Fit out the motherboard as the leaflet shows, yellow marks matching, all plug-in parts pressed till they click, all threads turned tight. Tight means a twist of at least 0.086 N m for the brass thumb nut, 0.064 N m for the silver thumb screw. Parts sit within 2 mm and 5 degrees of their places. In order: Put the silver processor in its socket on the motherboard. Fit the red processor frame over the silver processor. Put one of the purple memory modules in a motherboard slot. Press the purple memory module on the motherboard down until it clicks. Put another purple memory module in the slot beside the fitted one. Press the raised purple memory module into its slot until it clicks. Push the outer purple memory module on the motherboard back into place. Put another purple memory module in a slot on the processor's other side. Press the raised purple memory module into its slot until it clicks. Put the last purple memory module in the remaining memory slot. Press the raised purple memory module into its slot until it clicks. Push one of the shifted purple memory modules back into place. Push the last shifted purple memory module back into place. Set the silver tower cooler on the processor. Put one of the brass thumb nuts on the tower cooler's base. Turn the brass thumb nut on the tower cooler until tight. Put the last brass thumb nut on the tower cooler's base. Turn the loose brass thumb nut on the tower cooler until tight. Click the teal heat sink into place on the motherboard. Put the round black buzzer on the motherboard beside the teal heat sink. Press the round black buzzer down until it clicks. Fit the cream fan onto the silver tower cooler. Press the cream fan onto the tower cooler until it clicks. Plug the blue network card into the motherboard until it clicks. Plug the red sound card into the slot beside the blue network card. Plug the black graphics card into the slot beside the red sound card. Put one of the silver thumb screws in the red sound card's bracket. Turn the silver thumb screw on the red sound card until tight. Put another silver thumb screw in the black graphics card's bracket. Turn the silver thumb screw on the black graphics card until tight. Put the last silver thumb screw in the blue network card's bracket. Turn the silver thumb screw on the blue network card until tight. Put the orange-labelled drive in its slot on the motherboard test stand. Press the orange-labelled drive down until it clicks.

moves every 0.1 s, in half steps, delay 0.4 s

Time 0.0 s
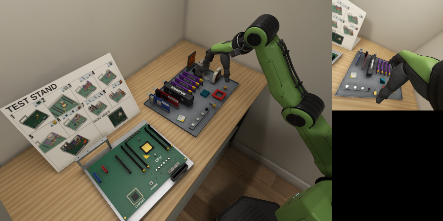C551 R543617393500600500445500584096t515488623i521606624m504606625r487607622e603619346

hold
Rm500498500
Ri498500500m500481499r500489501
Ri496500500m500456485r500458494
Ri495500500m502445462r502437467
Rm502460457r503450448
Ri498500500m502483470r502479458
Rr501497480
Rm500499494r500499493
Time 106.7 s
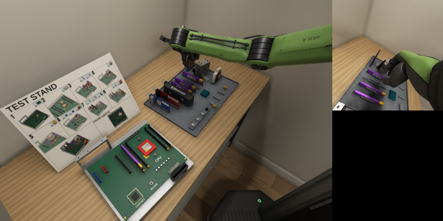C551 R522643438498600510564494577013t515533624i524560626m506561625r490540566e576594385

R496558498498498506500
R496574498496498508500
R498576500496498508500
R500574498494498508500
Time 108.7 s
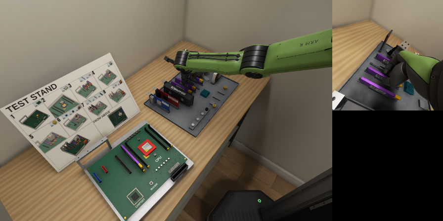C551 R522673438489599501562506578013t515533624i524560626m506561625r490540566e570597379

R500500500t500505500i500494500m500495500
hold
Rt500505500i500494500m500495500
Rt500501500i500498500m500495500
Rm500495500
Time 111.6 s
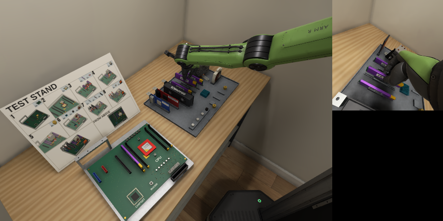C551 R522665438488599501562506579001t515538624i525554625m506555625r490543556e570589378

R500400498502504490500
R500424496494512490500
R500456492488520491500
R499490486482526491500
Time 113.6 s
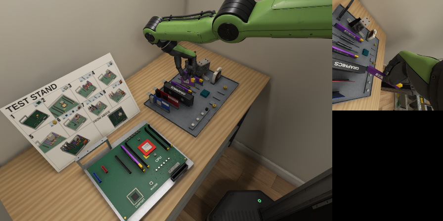C551 R518633401517586452592504538001t516538624i523555626m505555625r490544556e541560373

B514500519
R496500498 B527501537
B539502552
R484504491 B545502560
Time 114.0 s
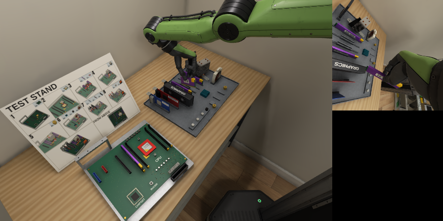C551 R518633401517586452592504538001t516538624i523555626m506555625r490544556e541560373

B544502558
Rt500522490 B537502549
B524501533
R512494505 B509500514
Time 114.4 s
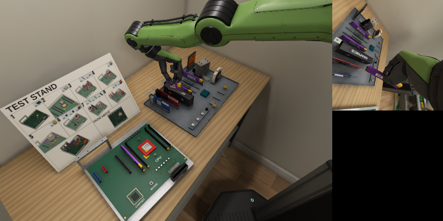C551 R499632391520586453588504547001t516538624i523555626m506555625r490544556e522560364

R512496509 B496500512
B486500526
R504498500 B478499545
R498498492 B473499559
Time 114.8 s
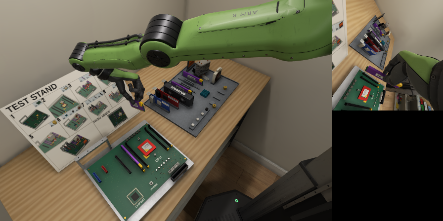C551 R467633368528586458580503559001t516538624i523555626m506555625r490544556e496561347

B471499564
B471499562
B475499554
B482499539
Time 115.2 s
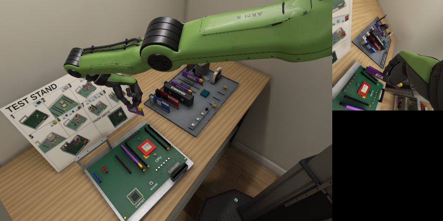C551 R466633362531586459576504565001t516539624i523555626m506555625r490544556e496560341

B491500520
R496502500
R498502502t499521491m499490494
hold
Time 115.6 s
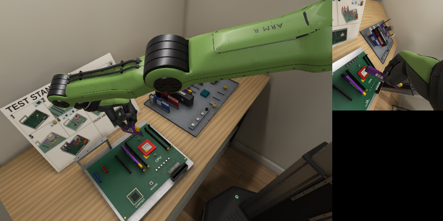C551 R466632340537586466563504577001t515539624i523555626m506555625r490544556e499560326

R502498502
Ri498489496m500490495
hold
hold
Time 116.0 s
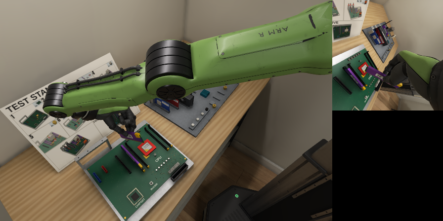C551 R465633336539586467560504580001t515538624i523555626m506555625r490544556e499560323

R498506500510510502500
R498512502522518507500
R490518510527516515500
R479522519527510521500
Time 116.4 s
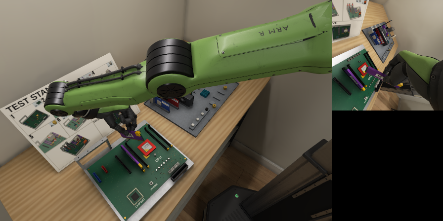C551 R466633336538586467560504580001t515538624i523555626m505555625r490544556e499560323

R473524525525504525500
R473522525523500529500
R475518521521496529500
R481514515521496531500
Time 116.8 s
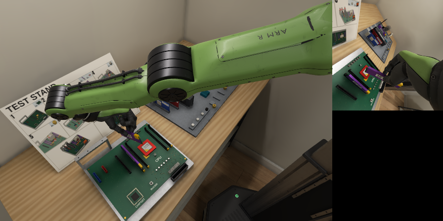C551 R464635338531592475567498574001t515538624i523555626m505555625r490544556e501564323

R488512509519494531500
R494508506517494531500
R500504500515494529500
R506502494513492529500
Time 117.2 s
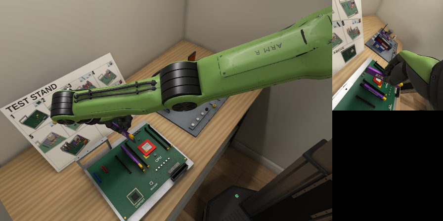C551 R459640343514598489569498573001t515538624i523554626m505555625r490544556e507576327

R513498487509492528500
R519496483507492528500
R527492479505490528500
R533490476503490528500
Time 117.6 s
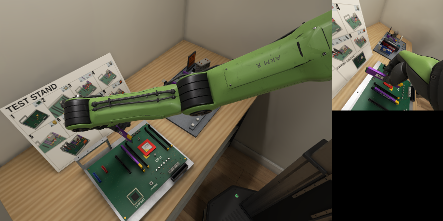C551 R456642345489599504565504576001t515538624i523554626m505555625r490544556e517587333

R539488472501490528500
R539488474497492524500
R517500489498500510500
R486512507500512494500
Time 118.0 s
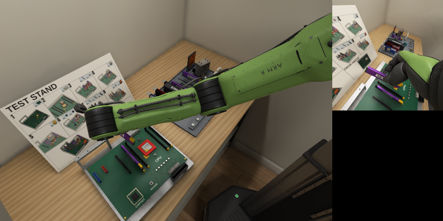C551 R459641342468594508558513581001t515538624i523554626m505555625r490544556e529596340

R467520516501518484500
R463520520499520478500
R471518519499520476500
R479514515497520478500
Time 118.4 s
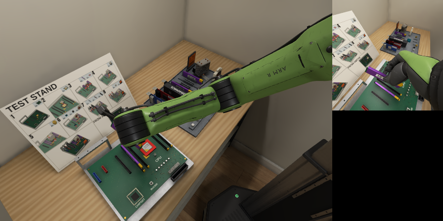C551 R465639338453588506551522583001t513539624i523555626m505555625r490544556e539601346

R487510511495518478500
R492506508495516476500t504521492
R498504502493516476500
R504502496491516476500
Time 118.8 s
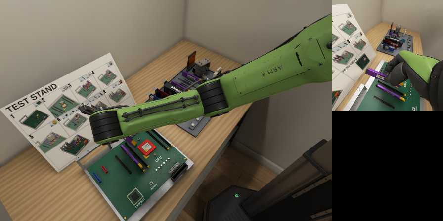C551 R459643342467594511565514575001t512539624i523554626m505556625r490544556e528596338

R510498490489514473500
R517494487489514473500
R521490481487512473500
R525488475487510475500
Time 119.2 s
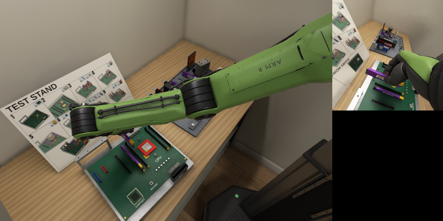C551 R458645344486598510576504565001t512539624i523554626m505556625r490544556e517588330

R527496473491506480500t505521491i498488495
R525510477495502486500
R510522492502494500500
R492526508509490516500
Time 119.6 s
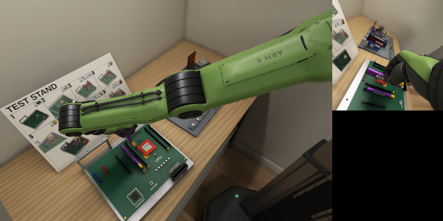C551 R462645341506600502582494557001t512539624i523554626m505556625r490544556e508577323

R485524513511488525500
R487518511511486527500
R494514506509484524500
R498510502507484524500t506522492
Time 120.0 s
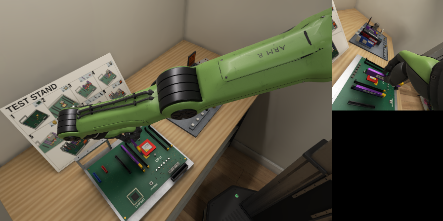C551 R466646337515599499582488556001t513538624i525554626m505556625r490544556e506574320

R504506496505484524500
R510504494505484524500
R517500489503484522500
R523498487501484520500
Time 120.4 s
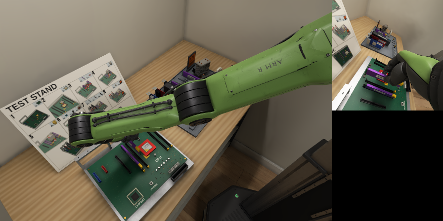C551 R463651339497600507577498564001t513538624i525554626m505556625r490544556e516588326

R523508485
R517520487498498498500
R504526490497506484500
R498528496497512480500
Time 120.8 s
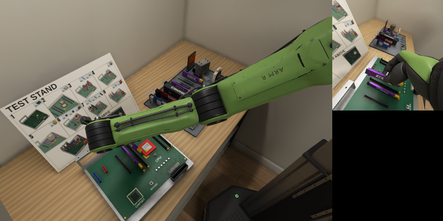C551 R464651338479597509568508573001t513538624i525554626m505556625r490544556e528597333

R496518498499510486500t507522491
hold
hold
hold
